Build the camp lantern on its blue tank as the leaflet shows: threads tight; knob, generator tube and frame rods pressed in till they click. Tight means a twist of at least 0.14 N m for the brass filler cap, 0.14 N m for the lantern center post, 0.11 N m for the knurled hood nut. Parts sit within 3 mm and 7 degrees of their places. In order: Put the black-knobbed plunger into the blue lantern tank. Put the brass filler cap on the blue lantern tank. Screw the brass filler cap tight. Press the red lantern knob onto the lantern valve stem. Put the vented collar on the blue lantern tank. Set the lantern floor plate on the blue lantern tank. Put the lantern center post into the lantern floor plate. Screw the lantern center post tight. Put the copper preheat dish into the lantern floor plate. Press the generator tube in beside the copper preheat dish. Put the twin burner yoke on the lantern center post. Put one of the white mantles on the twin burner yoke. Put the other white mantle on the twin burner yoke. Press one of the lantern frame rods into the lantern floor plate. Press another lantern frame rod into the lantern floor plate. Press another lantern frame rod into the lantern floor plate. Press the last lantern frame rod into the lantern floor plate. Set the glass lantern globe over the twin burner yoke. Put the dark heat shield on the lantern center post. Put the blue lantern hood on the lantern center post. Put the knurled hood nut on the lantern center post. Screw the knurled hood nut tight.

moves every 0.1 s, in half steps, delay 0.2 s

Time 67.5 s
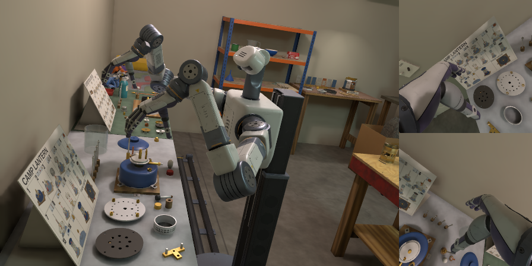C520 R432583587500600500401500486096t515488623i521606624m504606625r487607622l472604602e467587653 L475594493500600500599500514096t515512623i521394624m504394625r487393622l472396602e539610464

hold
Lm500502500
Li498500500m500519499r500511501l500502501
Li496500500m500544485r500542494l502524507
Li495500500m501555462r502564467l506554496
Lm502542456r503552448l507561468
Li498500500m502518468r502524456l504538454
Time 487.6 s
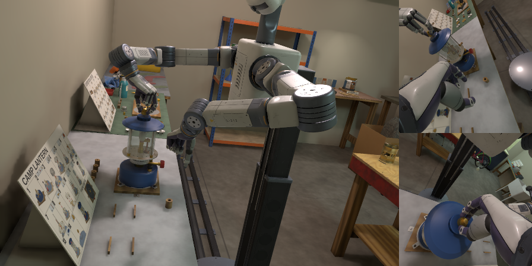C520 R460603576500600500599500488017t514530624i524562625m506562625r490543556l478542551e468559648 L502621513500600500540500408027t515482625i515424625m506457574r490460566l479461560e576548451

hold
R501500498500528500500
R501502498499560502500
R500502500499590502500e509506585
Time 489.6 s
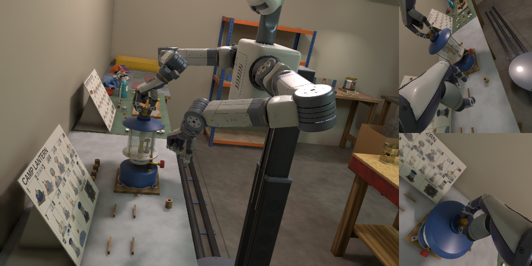C520 R460603576501600499400501492017t514529624i524561625m506562625r490543556l478542551e469561661 L502621513500600500540500408027t515482625i515424625m506457574r490460566l479461560e576548451

hold
hold
Rt503516495i499493498
R498502499503498499500t501508498i499496499m500497499e499488497
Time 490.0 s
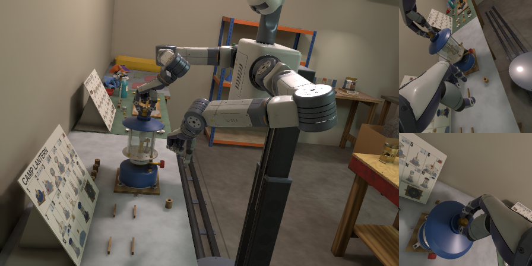C520 R460603576500600499401500511017t514530624i524561625m506562625r490543556l478542551e468558655 L502621513500600500540500408027t515482625i515424625m506457574r490460566l479461560e576548451

R498502499503490499500t500499500i500501500m500501500e498480506
R498502499501468498500t500498500i500502500m500503500
R500502500501444498500t500496500i500505500m500505500
R500500500501418498500t500496500i500505500m500504500e513486580
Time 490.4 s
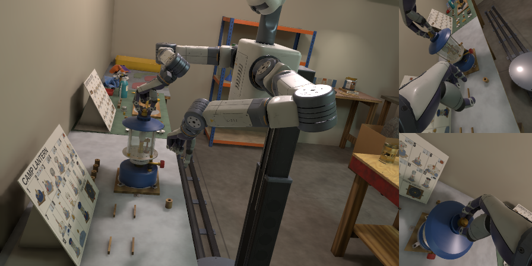C520 R459603576500600500400500501020t514528624i524562625m506563625r490543556l478542551e468555658 L502621513500600500540500408027t515482625i515424625m506457574r490460566l479461560e576548451

R501500503500398500500m500503500
R501500503500394500500t501499500i500502500m500502500r500498504l500498504
R501502503500396500500i500502500l500499503e523488571
R500500500498404499500m500501500r500498507l501498506e516456552
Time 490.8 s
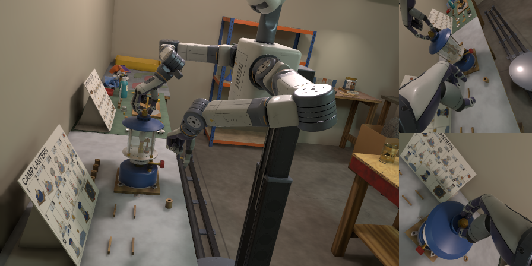C520 R460604576500600501421501439029t514524624i524567625m506568625r490543556l478541551e471553674 L502621513500600500540500408027t515482625i515424625m506457574r490460566l479461560e576547451

R498500499498412499500t500501500r500500504l501500503e509436528 Le499502502
R496498499498420499500r500500502l500500503
R497498501498422499500r500500502l500500502
R499500502499424497500e495508490 Le500500500
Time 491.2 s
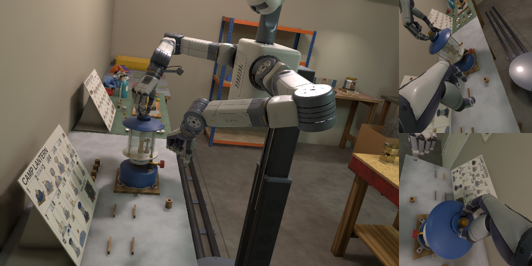C520 R460603576499600501473501404029t515525624i524569625m506568625r490541562l478540557e474544681 L502621513500600500540500408027t515482625i515424625m506457574r490460566l479461560e576548451

R499500502501424498500r500500502
R498500499500414500500r500500502l501500501
R501500498500402500500e481536443
R501500498500394500500
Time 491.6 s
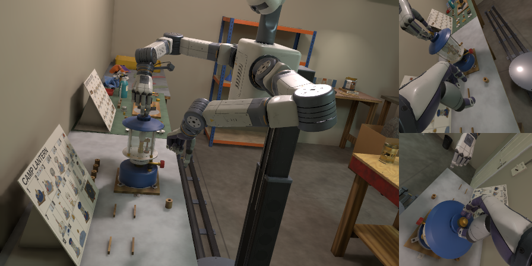C520 R460603576500600501529501404029t515525624i524569625m506569625r490541565l478540558e472549676 L502621513500600500540500408027t515482625i515424625m506457574r490460566l479461560e576548451

R500500500500388500500r500499501l500499501
R500502500500386500500e481506399
R500500500502386501500
R500500500502398501500
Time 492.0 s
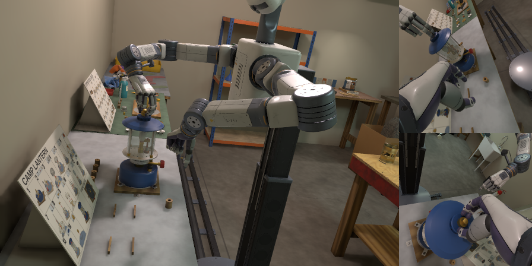C520 R460603576500600499588500452029t515525624i524569625m506569625r490540566l478539560e468553659 L502621513500600500540500408027t515482625i515424625m506457574r490460566l479461560e576548451

R500498500502416501500e498488423
R499500502504448501500
R499500502504476501500
hold
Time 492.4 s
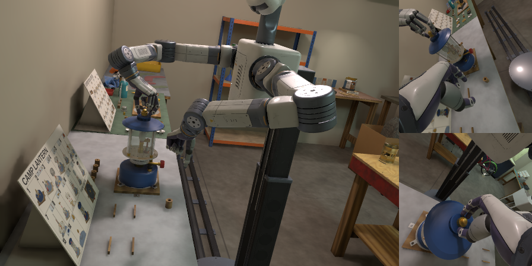C520 R460603576500600499600500509029t515525624i524569625m506569625r490540566l478539560e467551644 L502621513500600500540500408027t515482625i515424625m506457574r490460566l479461560e576548451

R497500501
Rt500503500i500498500m500498500
Rt500505500i500496500m500495500
Rt500505500i500496500
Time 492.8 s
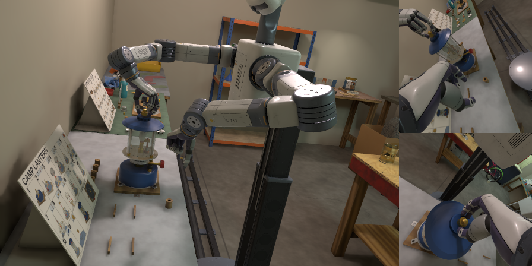C520 R460603576500600500599500512028t515525624i524568625m506568625r490540566l478539560e467551643 L502621513500600500540500408027t515482625i515424625m506457574r490460566l479461560e576548451

Rt500505500i500496500m500495500
Rt500499500i500496500m500495500
Rt500499500i500496500m500495500
Rt500503500i500499500m500499500
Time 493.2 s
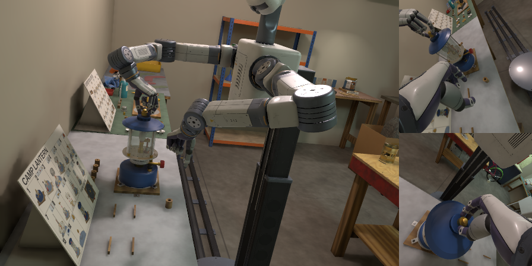C520 R460603576500600500599500511020t515529625i524564625m506563626r490540566l478539560e467551643 L502621513500600500540500408027t515482625i515424625m506457574r490460566l479461560e576548451

Rt501511497i500498499m500498498r500500499l501500499
Rt502518495i499495498m500495497r500500497l501500497
Rt502520494i499493498m500493497
Rt502517495m500492497r500500497l501500497
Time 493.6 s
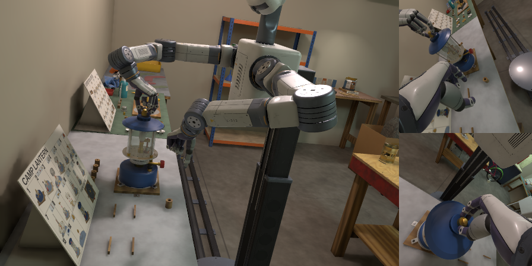C520 R459603576500600500599500511017t515530624i524563625m506563625r490540565l479539559e467551643 L502621513500600500540500408027t515482625i515424625m506457574r490460566l479461560e576548451

R502500501500520500500t501513496i499494498m500493497r500500497l501501497
R502500501500546500500t501511497m500494498
R502500501499576502500t501512497r500500497l500500498
R502500501499598502500i499495499r500501497l500500498e507504597
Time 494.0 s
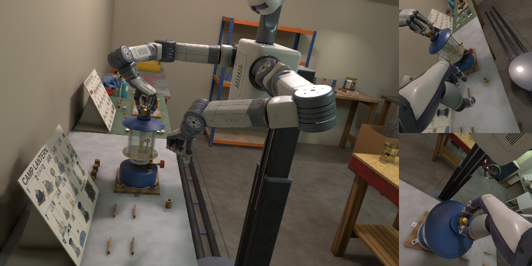C520 R460603576500600500600500496017t515531624i524563625m507562625r490540561l479540555e467552646 L502621513500600500540500408027t515482625i515424625m506457574r490460566l479461560e576548451

R502500501498612499500t501513496l500500498
R500500500498616499500t502515495i499494498m499493497r500501497l500501498e518490605
R501500498498612499500t502517495r500501498
R501500498497612501500t503518495i498493498m499492497l500501499e521458581
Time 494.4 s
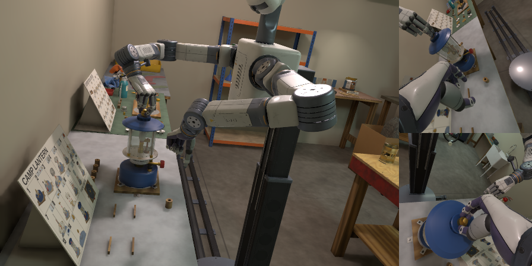C520 R459603576500600501570501429017t514531624i524562625m507562625r490541558l479540553e469552666 L502621513500600500540500408027t515482625i515424625m506457574r490460566l479461560e576548451

R501500498497600501500r500501499l500501499
R501500498498588499500r500501499e515438537
R501500496498578499500l500501499
R499500496500574500500e507438504
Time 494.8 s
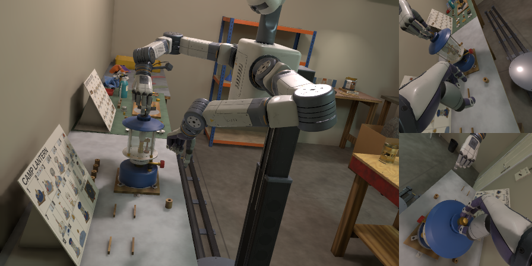C520 R460603576500600501506501400016t515531625i523563625m506562625r490542557l478541551e473542679 L502621513500600500540500408027t515482625i515424625m506457574r490460566l479461560e576548451

R501500498500570500500
R501500498500568500500
R499502497500572500500
R499502497502582501500e486502466
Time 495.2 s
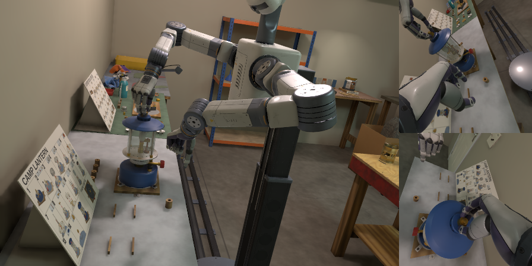C520 R460603576500600500457500410016t515531625i523562625m506562625r490542556l478542551e474534679 L502621513500600500540500408027t515482625i515424625m506457574r490460566l479461560e576548451

R499500497502594501500
R497500497502604501500e477506418
R497502497502612501500e476504401
R497500497501602503500
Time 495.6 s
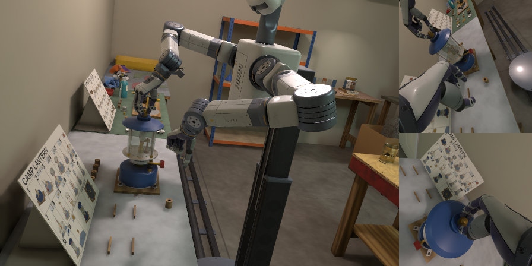C520 R460603576501600500412501453016t515531625i523562625m506562625r490542556l478542551e470535669 L502621513500600500540500408027t515482625i515424625m506457574r490460566l479461560e576548451

R497500497501584503500t501518494r499501499
R496500499502552501500
hold
hold
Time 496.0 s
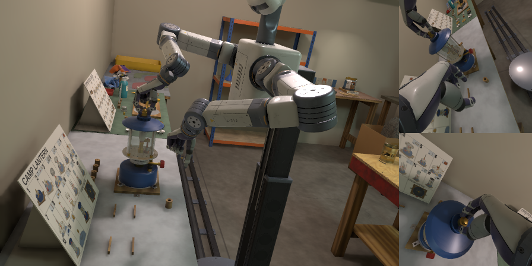C520 R460603576500600499400500509016t513531624i523562625m506562625r490543556l478542551e468537654 L502621513500600500540500408027t515482625i515424625m506457574r490460566l479461560e576548451

R498500499
Rt503515495i500494498m500493497
R498500499502498501500t501506498i500498499m500497499
R498500499502494501500t500499500i500501500m500501500
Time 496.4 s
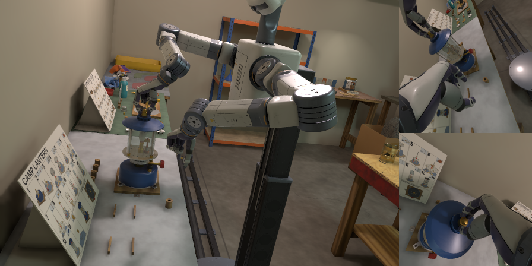C520 R460603576500600499401500511016t513531624i523562625m506562625r490543556l478542551e467537653 L502621513500600500540500408027t515482625i515424625m506457574r490460566l479461560e576548451

R498500499503474499500t500497500i499503500m500503500e502488524
R498500499501450498500t500496500i499505500m500505500
R500500500500420500500t501495500i500506500m500506500r500499504l500499503
R501502503500400500500i501504500e518496592
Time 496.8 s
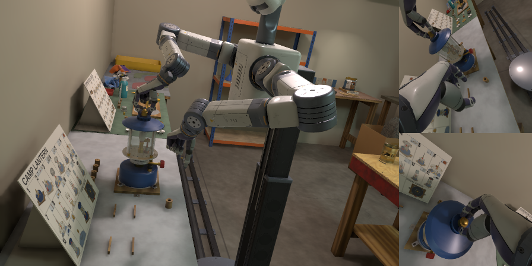C520 R459603576500600500400500493023t513527625i523565625m505565625r490543556l478542551e468535657 L502621513500600500540500408027t515482625i515424625m506457574r490460566l479461560e576548451

R501500504500396500500t501499500m501502500r500498507l501498506
R499500502498400499500t501500500r500499504l501499503e523480569
R500502500498408499500t501501500r500500502l500500503
R499498497498420499500r500500502l500500502
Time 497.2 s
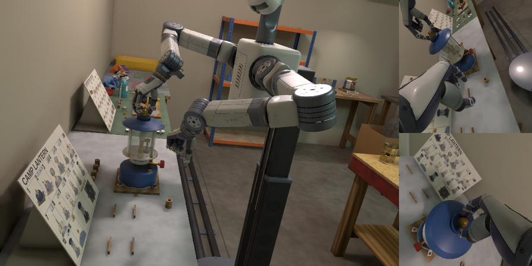C520 R460604576500600501429501430030t514524624i524569625m506569625r490541562l478540556e472533674 L502621513500600500540500408027t515482625i515424625m506457574r490460566l479461560e576548451

R499498497498430499500
R498500499498436499500r500500502
R499500502500436500500r500500502l501500501e498510499
R499500502500434500500
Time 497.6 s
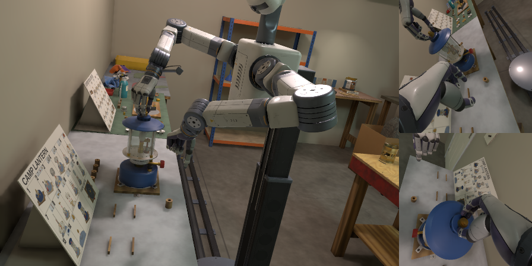C520 R460604576500600500474500403029t515525624i524569625m506569625r490541564l478540558e474531678 L502621513500600500540500408027t515482625i515424625m506457574r490460566l479461560e576548451

R500500500500432500500e490548492
R500502500501424498500l500499501
R500500500500410500500e483554463
R500500500500398500500
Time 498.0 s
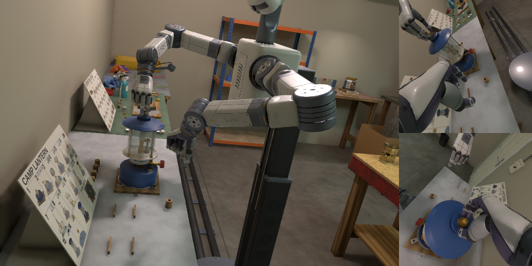C520 R460604576500600501523501403029t515525624i524569625m506569625r490541565l479540559e472540676 L502621513500600500540500408027t515482625i515424625m506457574r490460566l479461560e576548451

R501500498500390500500e477534416
R501502498501388498500
R501500498500386500500e484506396 L501500498
R500500500502392501500
